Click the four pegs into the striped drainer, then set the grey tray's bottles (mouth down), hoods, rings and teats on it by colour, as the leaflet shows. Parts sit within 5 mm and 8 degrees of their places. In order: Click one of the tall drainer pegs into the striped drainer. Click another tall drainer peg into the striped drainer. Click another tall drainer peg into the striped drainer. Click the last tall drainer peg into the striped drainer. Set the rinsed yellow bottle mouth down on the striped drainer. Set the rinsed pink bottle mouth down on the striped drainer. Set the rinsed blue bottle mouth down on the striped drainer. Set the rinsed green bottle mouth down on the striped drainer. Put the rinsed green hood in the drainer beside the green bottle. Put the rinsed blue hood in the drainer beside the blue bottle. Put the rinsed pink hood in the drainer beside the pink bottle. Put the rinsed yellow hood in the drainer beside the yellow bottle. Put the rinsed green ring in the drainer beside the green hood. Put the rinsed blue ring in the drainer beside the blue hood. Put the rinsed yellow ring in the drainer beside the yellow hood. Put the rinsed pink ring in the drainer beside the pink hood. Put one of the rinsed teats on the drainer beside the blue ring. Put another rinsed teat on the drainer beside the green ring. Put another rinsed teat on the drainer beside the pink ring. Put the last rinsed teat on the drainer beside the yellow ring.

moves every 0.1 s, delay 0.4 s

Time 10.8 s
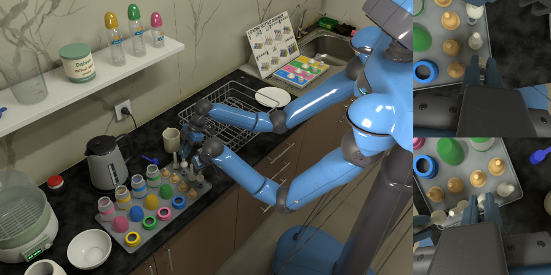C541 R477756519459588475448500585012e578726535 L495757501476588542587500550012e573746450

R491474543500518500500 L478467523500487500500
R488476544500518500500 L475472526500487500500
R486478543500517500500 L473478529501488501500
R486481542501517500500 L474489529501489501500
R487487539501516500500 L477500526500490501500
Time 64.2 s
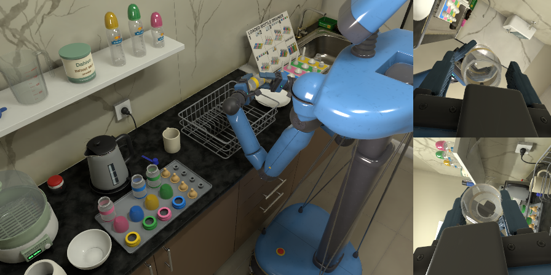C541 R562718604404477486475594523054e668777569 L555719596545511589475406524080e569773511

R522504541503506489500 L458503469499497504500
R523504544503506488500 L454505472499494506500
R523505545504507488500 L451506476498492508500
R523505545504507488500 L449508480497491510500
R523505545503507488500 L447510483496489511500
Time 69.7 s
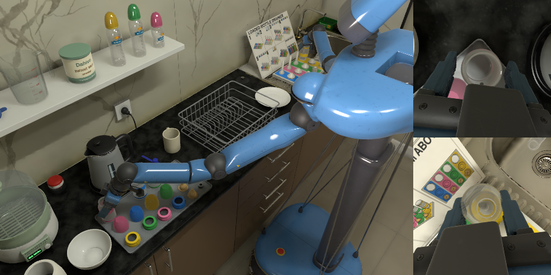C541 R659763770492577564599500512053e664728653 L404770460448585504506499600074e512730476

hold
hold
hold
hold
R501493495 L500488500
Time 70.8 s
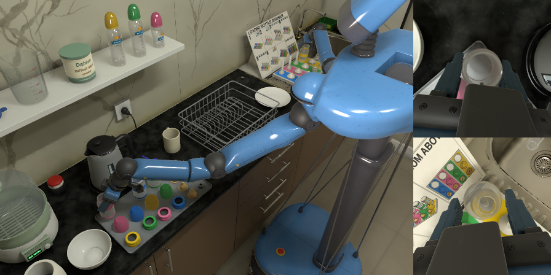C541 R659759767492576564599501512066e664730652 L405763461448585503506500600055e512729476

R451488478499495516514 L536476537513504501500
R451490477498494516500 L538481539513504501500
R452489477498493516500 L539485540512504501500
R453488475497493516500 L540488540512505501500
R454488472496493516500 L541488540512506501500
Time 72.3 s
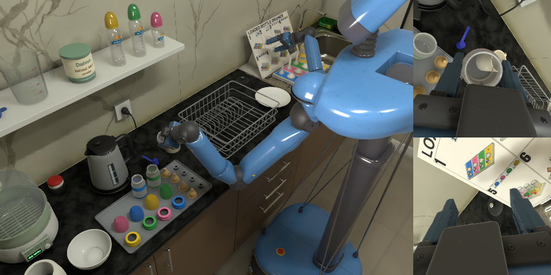C541 R594736720423551538562572532080e652752634 L461729517452564560527445579055e534757486

R481502450489489509500 L545504538509507493500
R484503449489489508500 L545504537509507491500
R487503448489489507500 L545504537509508490500
R489503447488489507500 L546505537509508490500
R491502447488489507500 L546505537508507489500
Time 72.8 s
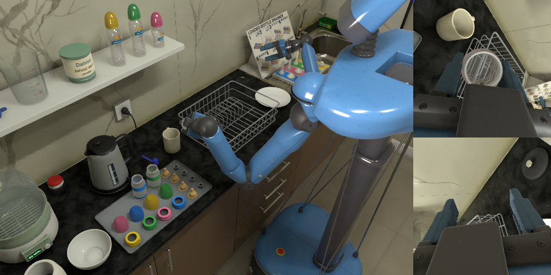C541 R580736694409539515541587527080e650759624 L485730538466556576530430565055e544765493

R494501446488488506500 L545505537508507487500
R497499446488488506500 L545505537508507486500
R499498447489488505500 L546504537508506486500
R500497446489488505500 L546503537508506485500
R501496446489488504500 L545503536508506484500
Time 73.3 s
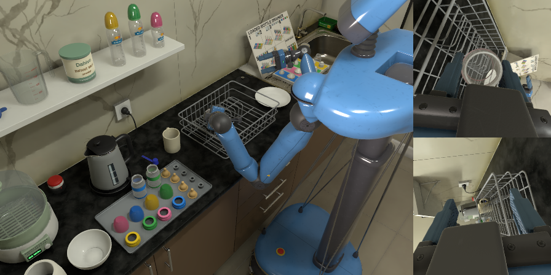C541 R574737665404527489525596514080e651767612 L510732558486548587522416550055e558771499

R501495447489488504500 L544502536508506483500
R499495448490489504500 L543501537508505482500
R495496451492491503500 L540500536508504483500
R492496456493492501500 L536499533507503484500
R491497466496495501500 L529499526506503487500
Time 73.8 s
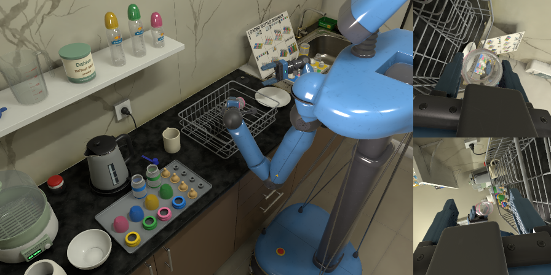C541 R573736636408514464515599498080e653773598 L534734578508536593502407536055e573775501

R491498478498498501500 L520500519505502490500
R494499490 L510500510
R498500497 L503500503
hold
hold
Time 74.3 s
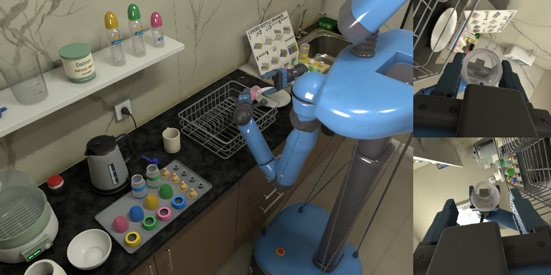C541 R570734613413505451513599489080e656776586 L553734595522520596478406525055e583777500

R494500495500499500500
R488500489
R485500485 L500500500
R485500484
R488500488
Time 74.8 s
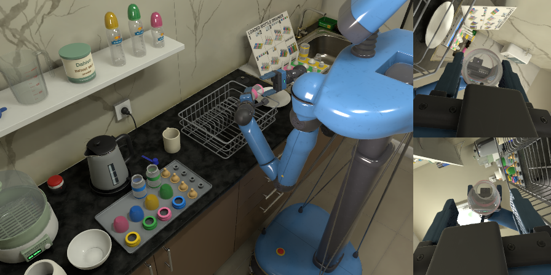C541 R569734611413505451512598488080e656776585 L554734597523518596476406523055e584777499

R493500493
R497500497
hold
hold
R500500499500499500464
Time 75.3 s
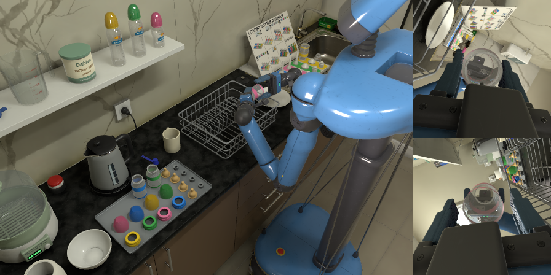C541 R561734604414505450513598488080e655776583 L554734597523518596476406523055e584777499

hold
hold
hold
hold
hold
hold
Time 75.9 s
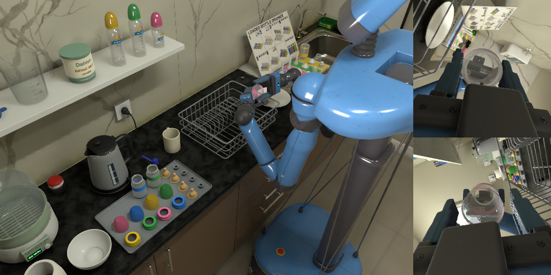C541 R561734603414505449513598488080e655776583 L554734597523518596476406523055e584777499

hold
hold
hold
L500499500500500499525
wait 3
L500500500500500500500
hold
R503499504 L497500497
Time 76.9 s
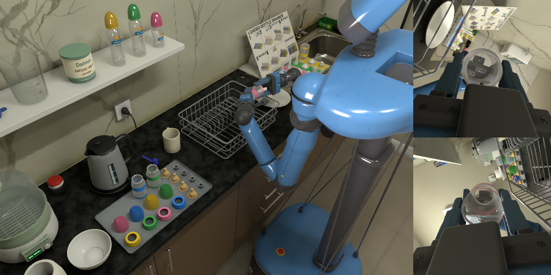C541 R561734603414505449513598488055e654776583 L554734597523518596475406524055e584777499

R509500511 L490500490
R513501523501501500500 L479501483499499501500
R514503535504503499500 L468502478499498502500
R510504544508504498500 L459503477498497505500
R503506550511506497500 L452506481495494510500
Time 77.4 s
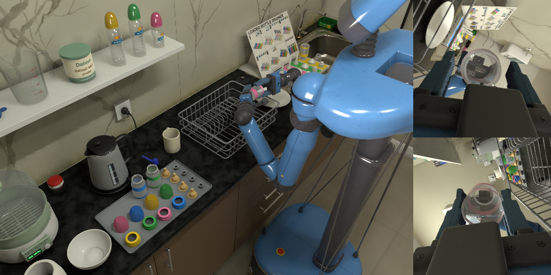C541 R561734604414505449513598488055e655776583 L554734596523518596475406524080e584777499

R497506554513507496500 L448507486493492513500
R494505554515508495500 L447507489492492514500
R493504554515508494500 L448506490492491514500
R494502555515508493500 L449505490491490514500
R497500555515508493500 L450503489490491513500
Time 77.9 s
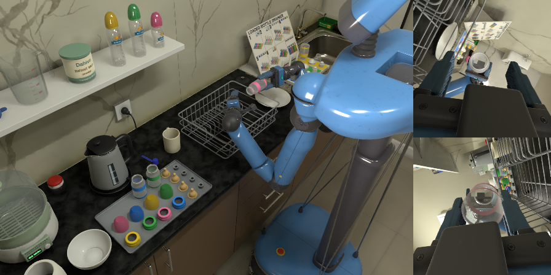C541 R567736624411512455515599498055e652774593 L535736585516523596482405526080e578776501

R499498554515508493500 L450501486490491513500
R502496554515507492500 L450500483490491513494
R504493554515507492500 L451499481489491512500
R507491553514507491500 L451498477488490512500
R511491553514507491500 L452498474487490511500
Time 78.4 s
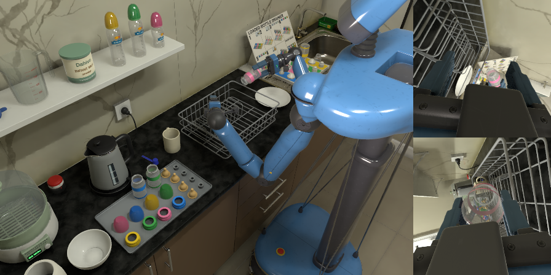C541 R564738654409532474527594522055e645766611 L507739579493539592501408540080e563772505

R514492552513506490500 L454500470487491509500
R518493551512506489500 L456501467486491508500
R522494550511506487500 L459503464485490507500
R526496549510506486500 L462504461485490506500
R530499546509506486500 L465507457484491504500
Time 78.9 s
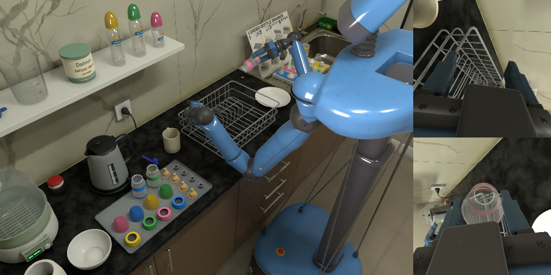C541 R567734683414550496544580542055e641755628 L480738568468553578512420559074e550767506

R533502543508505485500 L468509454483491503500
R537504541507505483500 L472511453483491501500
R541504538505505482500 L476512451483492500500
R544504534504504482500 L480512449483492499500
R546503531503503482500 L483511447483492497500
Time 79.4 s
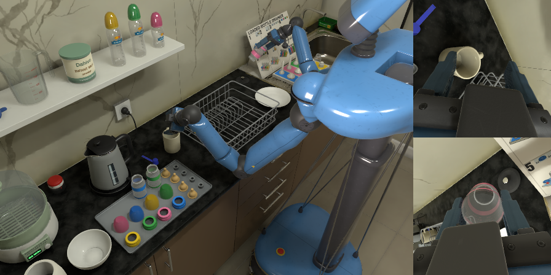C541 R580732710428568515565558550055e642741641 L458741547450567554509441580074e539761504

R549501527502503482500 L486510446484492496500
R551499524501503482500 L490509446484492496500
R551499520499502482500 L492510447484492495500
R549500516498502483500 L493511449485493494500
R540505511499502486500 L493513460488495495500
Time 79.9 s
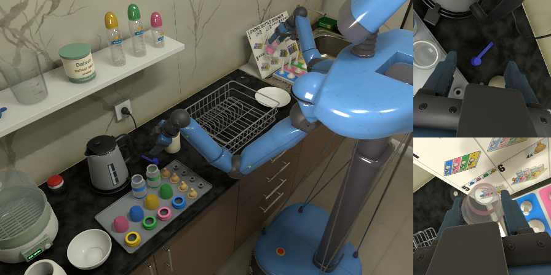C541 R600734729452584525581532549055e645728650 L446746523444579526497466594074e533757500

R523514506499501492500 L493516475493497497500
R510515502500500496500 L494514488497498498500
R503508501
hold
hold
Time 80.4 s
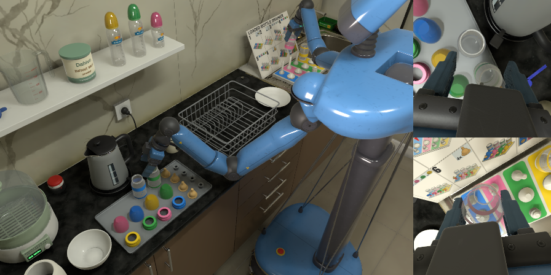C541 R628735741483595526589503545055e650718656 L440753493452587494482497598074e529754495

hold
R500507499 L498505499
R500517499 L495511498
R500528499 L491516497
R500534500 L489518497
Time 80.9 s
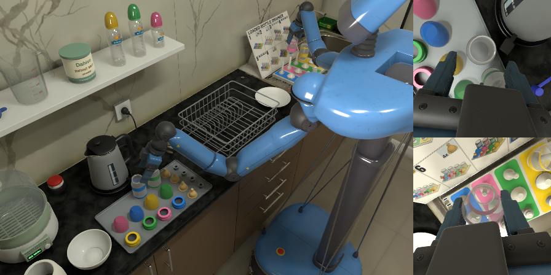C541 R631739741487596526589500545055e650719656 L439756490453588491480500598074e529754495

R500535499 L490518498
R500531499 L492516498
R500524500 L494513498
R500518500 L495509499
R501512499 L496506500
